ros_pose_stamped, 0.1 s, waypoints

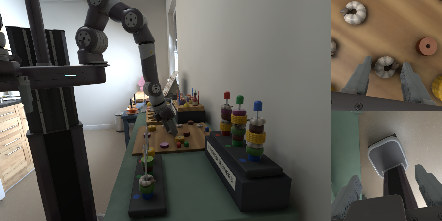R 309 -114 231, 0 0 -100, -26 -97 0, 94. L 263 451 31, 5 39 -92, 99 -14 -1, 49. Base. Camera 921 -23 317, -81 55 -23, 57 82 -4
right_pose: {position: {x: 0.3094, y: -0.1136, z: 0.2305}, orientation: {x: 0.992, y: -0.130, z: 0.000, w: 0.000}}
right_gripper: {position: 0.0940}
left_pose: {position: {x: 0.2634, y: 0.4507, z: 0.0311}, orientation: {x: -0.741, y: -0.641, z: -0.148, w: 0.133}}
left_gripper: {position: 0.0494}
base: {forward: 0.0000, left: 0.0000, turn_left: 0.000}

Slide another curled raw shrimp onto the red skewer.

right_pose: {position: {x: 0.3095, y: -0.1143, z: 0.2304}, orientation: {x: 0.992, y: -0.128, z: 0.001, w: -0.001}}
left_pose: {position: {x: 0.2638, y: 0.4510, z: 0.0315}, orientation: {x: -0.742, y: -0.640, z: -0.150, w: 0.132}}
left_gripper: {position: 0.0324}
base: {forward: -0.0001, left: 0.0000, turn_left: 0.000}
